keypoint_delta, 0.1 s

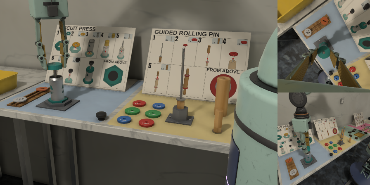R -319 246 1052, 0 100 0, 86 0 51, 58. Base. Camera 419, 0 33 94, 100 0 0

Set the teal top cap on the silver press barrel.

R501523499507499505494499497 B500500500
